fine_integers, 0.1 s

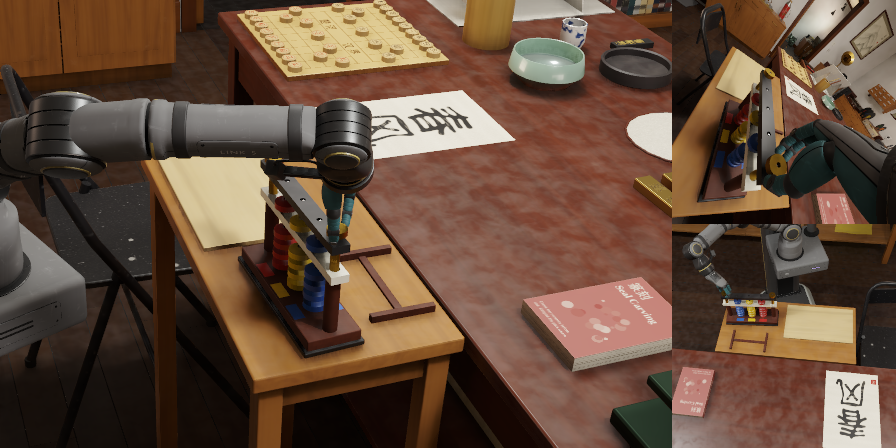R 377 -379 190, 0 0 -100, 80 60 0, 28, tips 13 19 105, 20 59 105, 5 60 106. Base. Camera -472 -1236 944, 60 60 -53, 74 -67 6
37698,-37893,18960,-14051,-28038,-24,2811,1265,1887,10450,1993,5920,10537,542,5996,10565,0,0,0

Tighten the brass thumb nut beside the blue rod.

37656,-37936,19030,-14458,-27932,-39,1878,1265,2387,10450,1993,5420,10537,542,5396,10565,8,19,0
